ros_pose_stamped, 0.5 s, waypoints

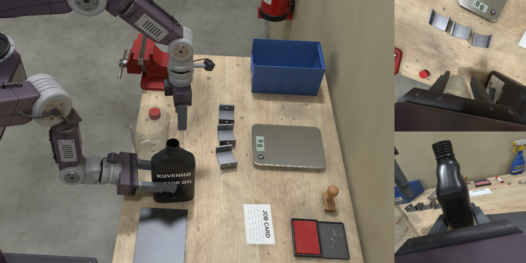R 534 50 80, 95 15 -28, 16 -99 0, 57. L 550 224 142, 0 0 -100, 17 -98 0, 60. Camera 615 -766 1145, -1 68 -73, 100 5 3
right_pose: {position: {x: 0.5340, y: 0.0505, z: 0.0805}, orientation: {x: -0.796, y: -0.065, z: -0.600, w: 0.048}}
right_gripper: {position: 0.0569}
left_pose: {position: {x: 0.5498, y: 0.2238, z: 0.1419}, orientation: {x: -0.996, y: -0.088, z: -0.001, w: 0.001}}
left_gripper: {position: 0.0598}

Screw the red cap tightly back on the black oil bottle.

right_pose: {position: {x: 0.5338, y: 0.0506, z: 0.0805}, orientation: {x: -0.796, y: -0.065, z: -0.599, w: 0.048}}
right_gripper: {position: 0.0475}
left_pose: {position: {x: 0.5188, y: 0.2694, z: 0.1913}, orientation: {x: -0.941, y: -0.338, z: 0.002, w: -0.001}}
left_gripper: {position: 0.0648}
